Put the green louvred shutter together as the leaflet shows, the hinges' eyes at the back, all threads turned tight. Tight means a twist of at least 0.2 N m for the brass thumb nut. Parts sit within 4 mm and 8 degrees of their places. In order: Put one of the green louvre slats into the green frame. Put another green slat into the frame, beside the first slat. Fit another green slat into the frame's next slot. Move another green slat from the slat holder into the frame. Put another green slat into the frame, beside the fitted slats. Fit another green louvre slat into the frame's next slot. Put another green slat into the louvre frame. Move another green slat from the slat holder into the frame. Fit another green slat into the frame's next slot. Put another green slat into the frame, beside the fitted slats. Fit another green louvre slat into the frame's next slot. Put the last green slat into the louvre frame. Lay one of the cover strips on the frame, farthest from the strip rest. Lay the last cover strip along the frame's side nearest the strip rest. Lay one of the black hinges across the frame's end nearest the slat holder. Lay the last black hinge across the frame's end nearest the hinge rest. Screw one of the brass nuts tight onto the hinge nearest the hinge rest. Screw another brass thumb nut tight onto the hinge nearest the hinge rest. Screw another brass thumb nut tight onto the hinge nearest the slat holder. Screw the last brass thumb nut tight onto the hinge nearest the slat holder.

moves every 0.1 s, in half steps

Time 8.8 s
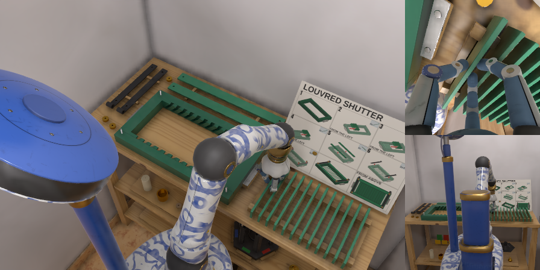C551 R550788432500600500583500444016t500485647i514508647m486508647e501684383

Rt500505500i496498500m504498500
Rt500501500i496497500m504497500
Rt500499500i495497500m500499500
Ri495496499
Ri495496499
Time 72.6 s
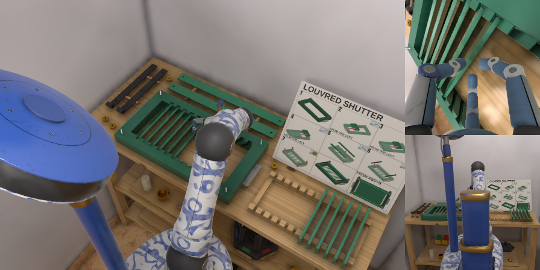C551 R490787486444574538562567460023t500480646i517510647m483510646e502692401

R552458465496498497500
R568468449493500490500
R577480440491500487500
R583486433489500483500
R584490432487500484500
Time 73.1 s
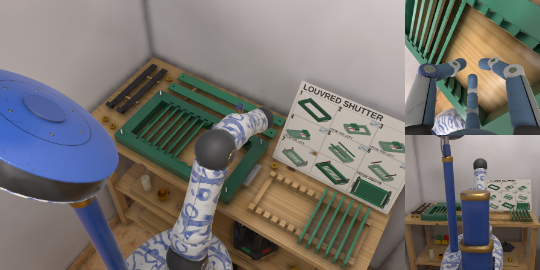C551 R510779470452582533569558456023t500480646i517510647m483510647e502687392

R586492431487500484500
R586492431486500482500
R585490429486500482500
R585492429486500482500
R586492431486500482500
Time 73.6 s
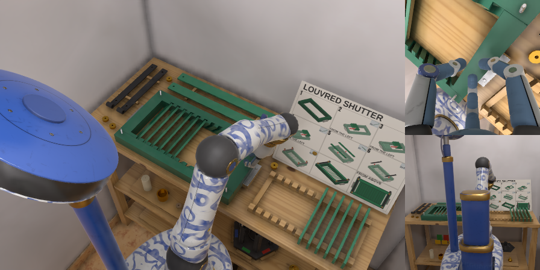C551 R531778453464590525575544450023t500480646i517510647m483510647e502685385

R586490431486500482500
R586490431488500481500
R586492431488500481500
R586492431486498482500
R587492433486500482500
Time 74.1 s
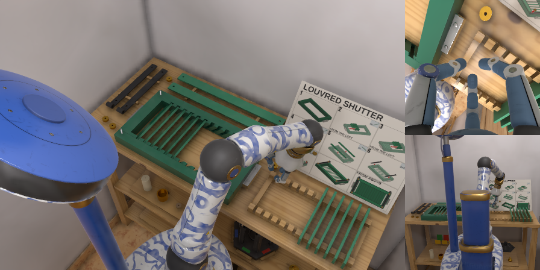C551 R556775432480597514581524446023t500480646i517510647m483510647e505684382

R587494433486500482500
R586492431488500481500
R586492431488500481500
R583500433488500481500
R578512438487500484500
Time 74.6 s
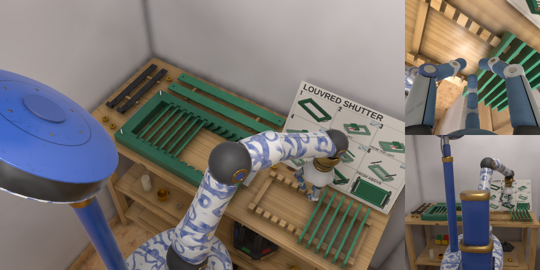C551 R578774414495600504583506444023t500480646i517510647m483510647e510686381

R561528453491500487500
R536542473495500491500
R514540488497500495500
hold
R502506499
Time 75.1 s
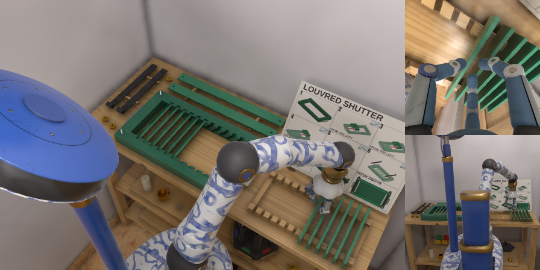C551 R585781408500600500583500444023t500480646i517510647m483510647e514688383

R500500500
hold
R500506500
R500518500
R500528500
R500530500
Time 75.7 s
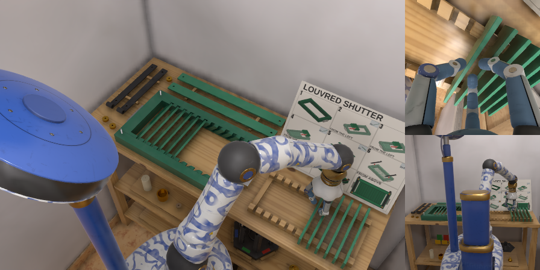C551 R585785408500600500583500444023t500480646i517510647m483510647e515689384

R500522500
R500512500
hold
hold
R500498500
Rt500504500i496497500m504498500
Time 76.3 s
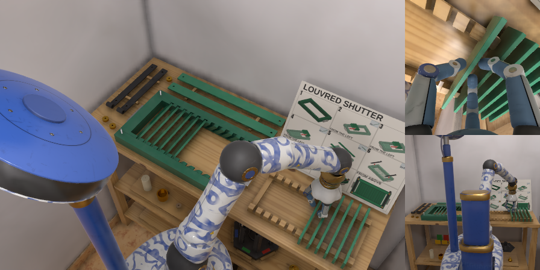C551 R585788408500600500583500444023t500480646i517510647m483510647e516689385

hold
Rt500505500i495497500m504497500
Rt500505500i495497500m504497500
Rt500505500i495497500m504497500
Rt500499500i495497500m501500500
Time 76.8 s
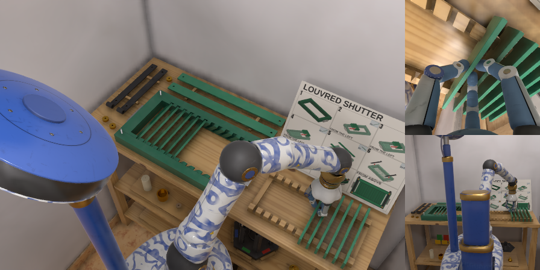C551 R585788409500600500583500444012t500486647i512507647m488507647e516689385

Ri494496499
Ri494496499
Rt500509496i491494494m509495495
Rt500522489i478486482m524486484
Rt500531480i469480467m533480470
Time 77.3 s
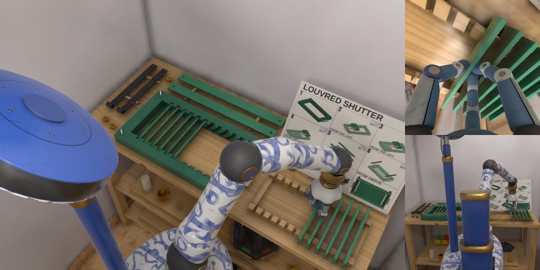C551 R585788409500600500583500444003t500486646i504505646m493505645e516689385

Rt500532478i468479464m533480467
R500486500i468479464
R500460500i468479465
R496436502
R490420507501500502500
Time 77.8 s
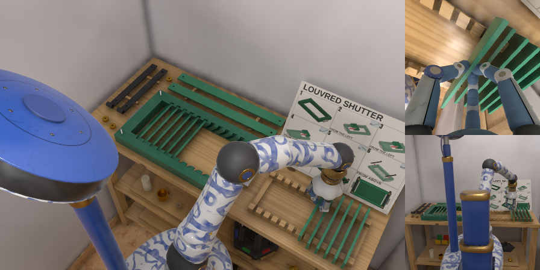C551 R585783409500600500583500444002t500487646i503505645m494505644e513688383

R473426523504500507500
R450448543508500512500
R431474558513500516500
R421492565514500518500
R417502567514500520500
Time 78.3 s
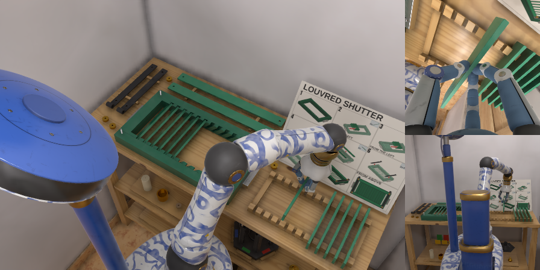C551 R571769420491599509582513444002t500487646i503505645m494505644e507684380

R414506569514500520500
R414508569515500521500
R416508568515500521500
R416508568514500520500
R416506568514500520500
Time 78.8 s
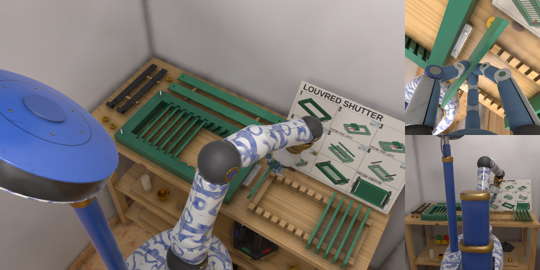C551 R548770439474594521578533447002t500487646i503505645m494505644e503683380

R415506571516500519500
R417508570517500520500
R416508568517500520500
R417508567514502520500
R416508568514502520500
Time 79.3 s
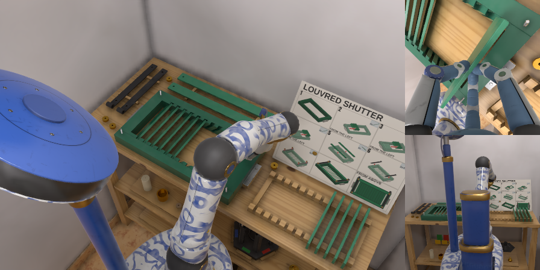C551 R526772458459585533571553453002t500487646i503505645m494505644e501684383

R417508570516500519500
R419514566515500517500
R425524561512500514500
R438532550508502512500
R454536537505502506500
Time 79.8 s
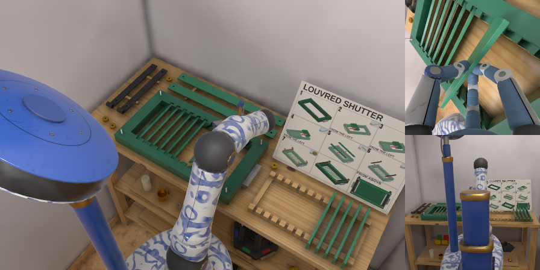C551 R506776475448575541563566459002t500487646i503505645m494505644e502686390

R472528521e496508522
R488514508
hold
R500500500
hold
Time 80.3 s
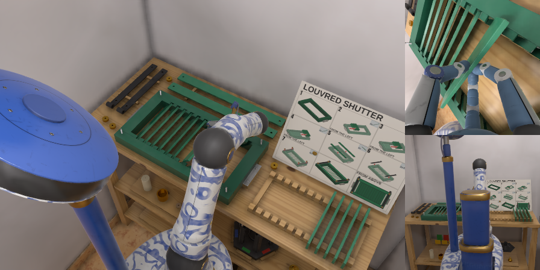C551 R502780477448574543562567460002t500487646i503505645m494505644e501687393

R498502501
R496504502501500502500
R493508504
R491512505
R489512505
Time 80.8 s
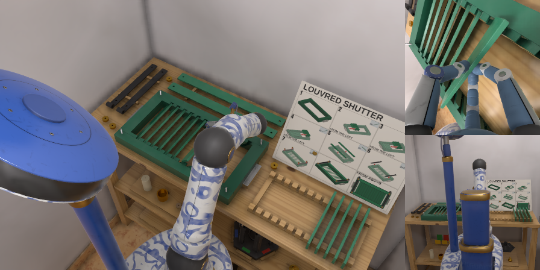C551 R501781478447573543562568460002t500487646i503505645m494505644e501688394

R489512501
R489510501500498500500
R488512504499498503500
R489514510497498504500
R488518513496496502500
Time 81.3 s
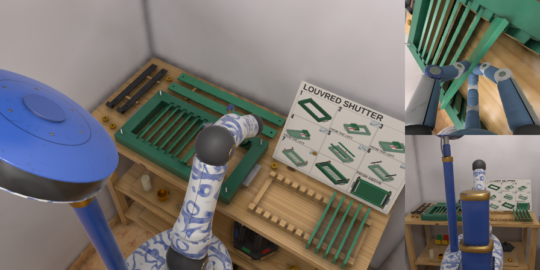C551 R498785480445573542561569461002t500487646i503505645m494505644e502689397

R485522514496496502500
R482524514
R481524512498498501500
R485520510
R490514507
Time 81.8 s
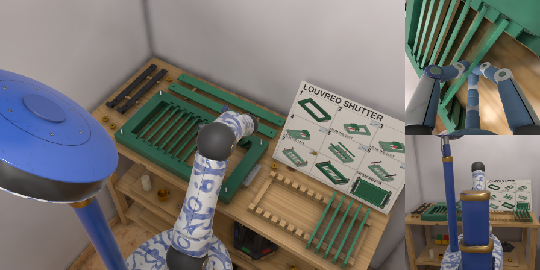C551 R493791483444573538562568461002t500487646i503505645m494505644e503693402

R495506503
hold
hold
hold
Rt500517491i481488485m518489486
Rt500499500i499500500m501500500
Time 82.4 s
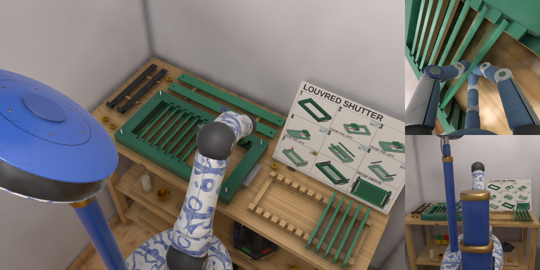C551 R493792483444573539561568461002t500487646i503505645m494505644e503693403

Ri501500500m499500500
Rt500499500i501500500m499500500
Rt500499499i501500499m499500499
Rt500498499i501501499m499501499
Rt500494500i510505500m494503501
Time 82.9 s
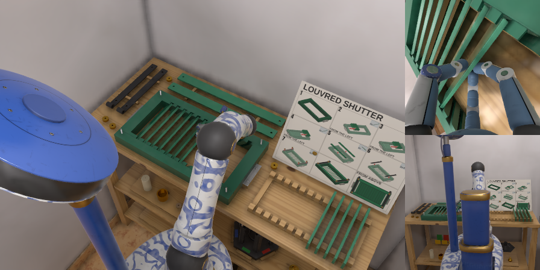C551 R493792483444573539561568461009t500483646i506507646m491506645e503693403

Rt500494500i513505500m493503501
Rt500497501i510503501m494503502
Rt500501500
R507490496i501500501m498501501
R520474487
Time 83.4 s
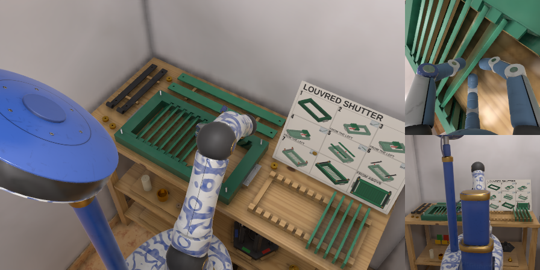C551 R493791483444573539561568461024t500479646i518511646m484510647e503693402

R534460478m499500500
R540452473498498501500
R552458465496498497500
R567470450493500490500
R577480440491500487500
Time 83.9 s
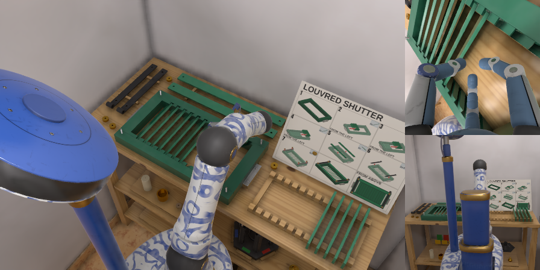C551 R504782476445575537563567460024t500480646i517511647m483510647e503689394

R581486434487500484500
R584490432487500484500
R586490431486500482500
R586490431486500482500
R584492432486500482500
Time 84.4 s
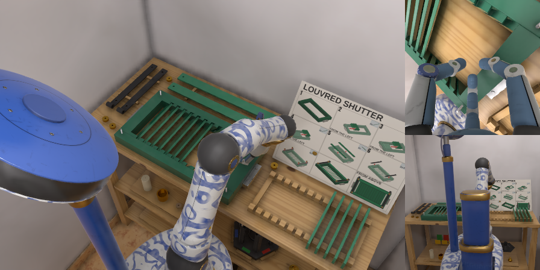C551 R528778456458586529572551453024t500480646i517511647m483510647e503686387

R584492432486500482500
R587490433486498482500
R586490431486498482500
R586492431488500481500
R584492432488500481500
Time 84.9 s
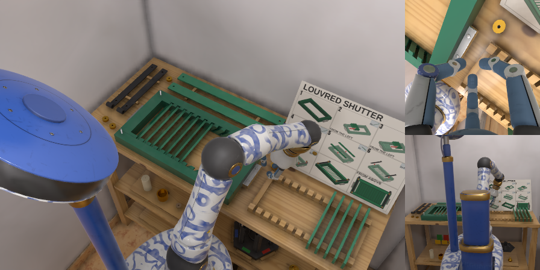C551 R550776437472594519578534448024t500480646i517511647m483510647e506685384

R586492431486500482500
R586492431486500482500
R587492433488500481500
R584492432488500481500
R584492432486500480500
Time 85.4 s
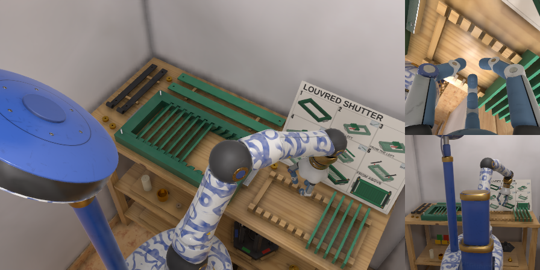C551 R573774419487599509582516445024t500480646i517511647m483510647e510686383

R583500435486502482500
R579512439489500483500
R560528451491500487500
R535542471495500491500
R514540488497500495500
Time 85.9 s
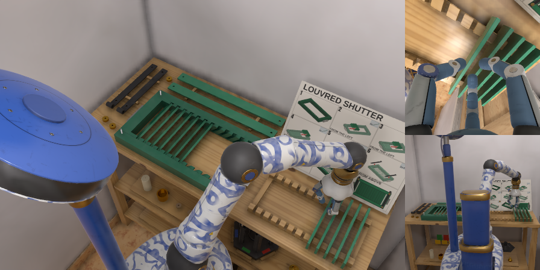C551 R590779405499600501583502444024t500480646i517511647m483510647e517689384

hold
R500504500
hold
hold
R500512500
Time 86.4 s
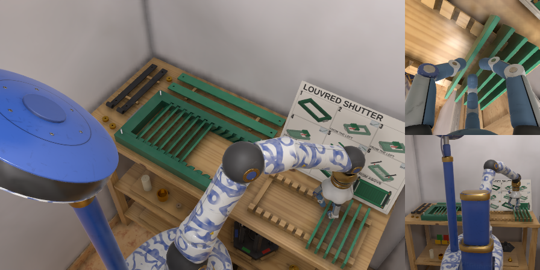C551 R591782404500600500583500444024t500480646i517511647m483510647e517690384

R498524501
R499530503
R500528500
R500516500
R500506500
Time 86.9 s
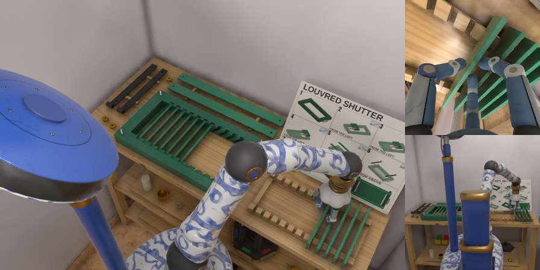C551 R591788405500600500583500444024t500480646i517510647m483510647e519691386

hold
hold
Rt500502500i498498500m502499500
Rt500504500i496497500m504497500
Rt500504500i496497500
Rt500504500i495497500m505497500
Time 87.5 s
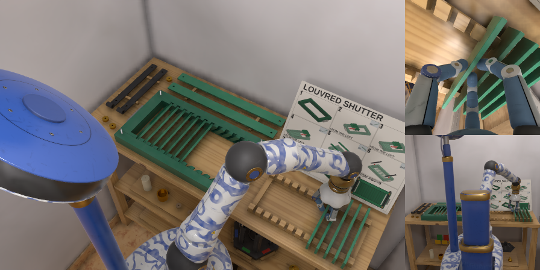C551 R591788405500600500583500444016t500484646i514508647m486507647e519691386

Rt500504500i495497500m505498500
Rt500504500i495497500m505498500
Rt500499500i495497500m501499500
Ri494496499
Ri494496499
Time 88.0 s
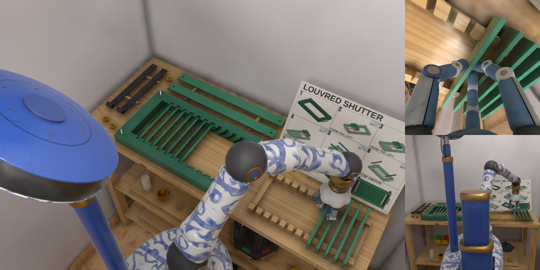C551 R591788405500600500583500444009t500483647i507505648m490506647e519691386

Rt500514494i485490490m516490491
Rt500526486i473483476m529483477
Rt500534477i466479462m536479464
R500494500
R500472500
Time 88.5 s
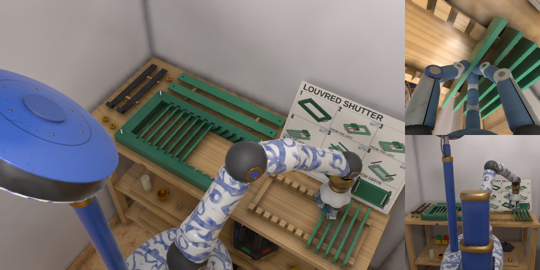C551 R591787405500600500583500444002t500487646i503504646m494505645e519691386

R498448501t500531478
R494428505501500502500
R486420512502500504500
R464436530506500508500
R440460549510500515500
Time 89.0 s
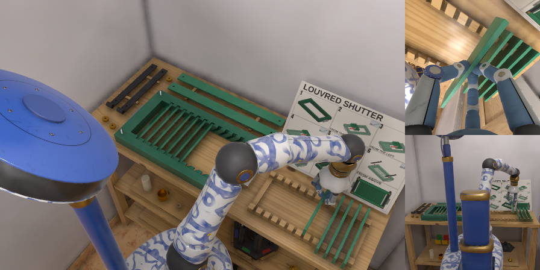C551 R585770409496600504583505444002t500487646i503505646m494504645e513687382

R425484563514500518500
R420498568514500520500
R416506568514500520500
R416508568514500520500
R416508568514500520500
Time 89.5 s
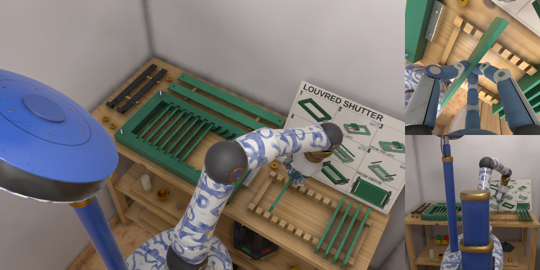C551 R563770427481597516580525446002t500487646i503505646m494504645e507685381

R417506567514500520500
R417506567515500521500
R416508568517500520500
R417508570516502519500
R416508568514502520500
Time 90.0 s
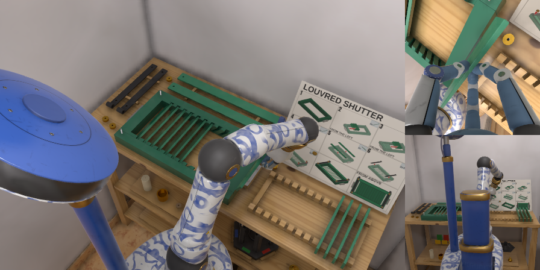C551 R543771444467590527575543450002t500487646i503505646m494504645e504684382

R416508568515500521500
R417510567516500519500
R417510567516500519500
R417510567516500519500
R423518564513500516500
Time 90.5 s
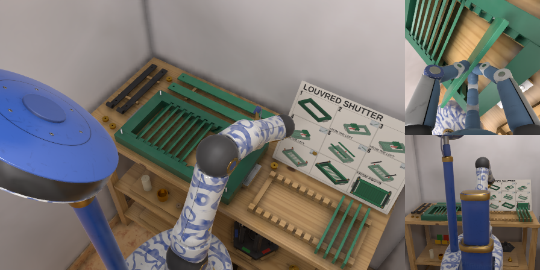C551 R519773464451578540566563458002t500487646i503505646m494504645e503685386

R432526555511502512500
R448534543506502508500
R463534528
R480522514
R492508506
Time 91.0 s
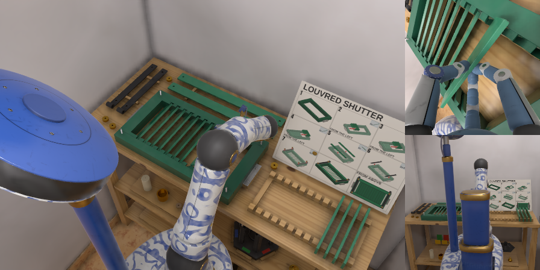C551 R509780473448574542562567460001t500487646i503505646m494504645e503687391

hold
R502500499501500502500
hold
hold
R496502502
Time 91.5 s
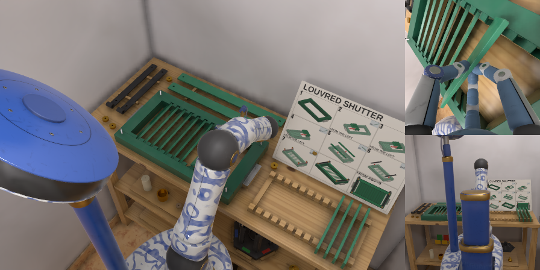C551 R509780473447573543562568460001t500487646i503505646m494504645e503687392

R495506503503500501500
R493510504
R491512505
R487512502498498501500
R487510500
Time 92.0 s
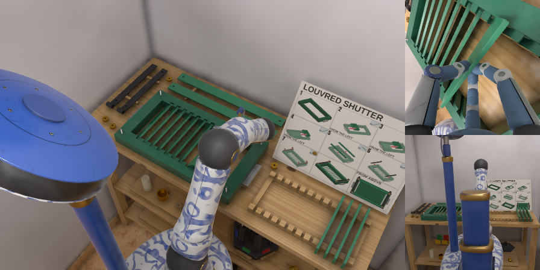C551 R506783474446573543562568461001t500487646i503505646m494504645e504688393

R488510504498498501500
R490512507
R489518510496498502500
R487520514495496503500
R483524515
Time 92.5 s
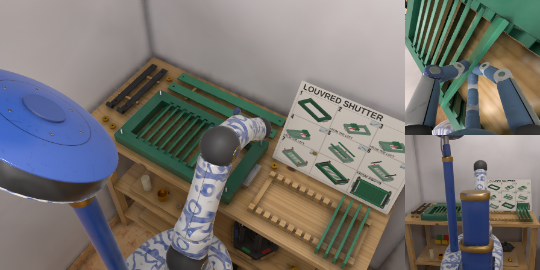C551 R503787476444573539562568461001t500487646i503505646m494504645e505690397

R482526514498498501500
R483522511
R487518509
hold
R498502501
